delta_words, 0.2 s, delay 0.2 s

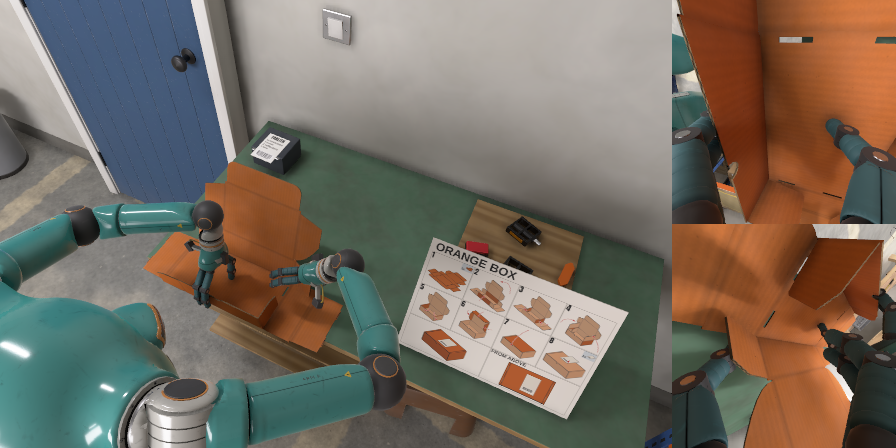R -103 1085 663, -59 76 28, -81 -53 -27, 91, tips 0 -56 146, 12 53 147, -12 53 146. L -301 1127 668, -3 96 -26, 46 25 85, 97, tips 0 56 146, 12 -58 147, -12 -58 146. Base. Camera 1161, 1 79 62, 100 -1 0

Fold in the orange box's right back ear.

R left 71 up 3 away 3 tipnear 6 cw 2 tipright 16 close 2t500503500i500500500m500501500 L left 3 down 7 near 3 tipnear 2 tipleft 1 close 4t500497501i500501500m500500500 B500500500
